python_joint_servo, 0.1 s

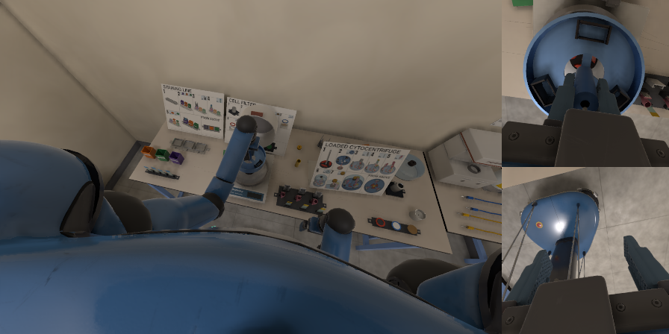R joints 3 -31 139 0 -108 0, 237 -223 221, 0 0 -100, -5 -100 0, 94. L joints -13 16 100 -2 -108 10, 539 114 261, 14 0 -99, -4 -100 0, 28. Torso joints 828. Base. Camera 95 13 954, 46 10 -88, 20 -98 0
right.servo_j([0.051, -0.550, 2.430, 0.001, -1.881, 0.002])
right.gripper.move(0.094)
left.servo_j([-0.232, 0.284, 1.748, -0.032, -1.892, 0.183])
left.gripper.move(0.028)
torso.move(0.828)
base.move(0.000, 0.000, 0.000)

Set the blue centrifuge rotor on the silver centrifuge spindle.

right.servo_j([0.052, -0.551, 2.431, 0.001, -1.879, 0.001])
left.servo_j([-0.233, 0.279, 1.743, -0.032, -1.880, 0.184])
left.gripper.move(0.000)
